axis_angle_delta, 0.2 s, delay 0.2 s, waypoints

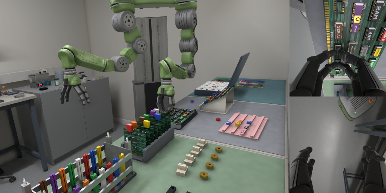R 226 -518 141, 0 0 -100, 57 82 0, 126, tips 18 -74 147, 18 74 147, -18 74 147, -18 -74 147. L 307 -31 47, 11 -10 -99, 72 69 1, 0, tips 18 7 146, 18 -10 145, -18 -6 146, -18 6 147. Base. Camera 1348 -354 425, -95 19 -26, 21 98 -6

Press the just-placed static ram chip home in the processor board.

right position: 0.2 -0.1 -0.1; rotation: 0.68 0.04 0.73 0.4; middle: 0.0 0.0 0.0
left position: 0.1 0.4 0.7; rotation: -0.27 0.96 0.02 0.6; gripper: 0.0; thumb: 0.0 -0.5 -0.1; index: 0.0 0.9 -0.2; middle: 0.0 0.8 -0.3; ring: 0.0 -0.9 -0.4
base: 0.0 0.0 0.0
